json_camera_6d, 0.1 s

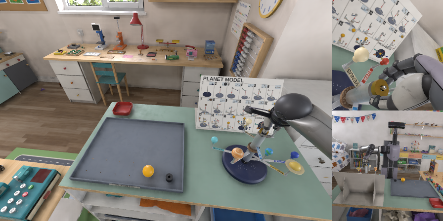R 358 72 533, 0 76 65, 63 -51 59, 25, tips 13 19 105, 20 57 106, 6 57 105, -8 34 55. Base. Head -8 41. Camera 1439, 0 -76 -66
{"arm": {"position": [0.358, 0.072, 0.533], "rotation": [-0.775, -0.410, 0.481, 0.632, -0.506, 0.587], "gripper": 0.025, "thumb": [0.013, 0.019, 0.105], "index": [0.020, 0.057, 0.106], "middle": [0.006, 0.057, 0.105], "ring": [-0.008, 0.034, 0.055]}, "base": [0.000, 0.000, 0.000], "head": [-0.139, 0.714]}

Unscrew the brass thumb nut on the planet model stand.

{"arm": {"position": [0.357, 0.073, 0.534], "rotation": [-0.978, -0.140, 0.158, 0.211, -0.634, 0.744], "gripper": 0.007, "thumb": [0.014, 0.037, 0.100], "index": [0.019, 0.051, 0.104], "middle": [0.005, 0.050, 0.102], "ring": [-0.008, 0.034, 0.053]}, "base": [0.000, 0.000, 0.000], "head": [-0.139, 0.714]}
